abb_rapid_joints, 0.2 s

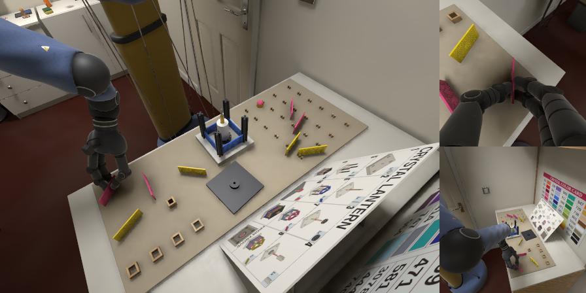R joints 79 77 -122 119 -67 -51 -69, 468 -662 920, 16 -51 -85, -92 -38 5, 0, tips 0 -11 175, 15 9 177, -15 9 177. Torso joints 930. Base. Camera 952 -676 1472, -41 45 -79, 80 60 -7
MoveAbsJ [79.4,77.2,-121.9,118.7,-67.5,-51.4,-69.0], vmax, fine, tool0;
g_MoveTo 0.0;
Set_thumb [0.0,-11.0,175.5];
Set_index [15.2,9.3,177.2];
Set_middle [-15.2,8.9,177.1];
Set_torso [930.4];
Set_base [0.0,0.0,0.0];

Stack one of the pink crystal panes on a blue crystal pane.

Set_thumb [0.0,9.3,165.0];
Set_index [15.2,-6.6,170.2];
Set_middle [-15.2,-6.6,169.9];
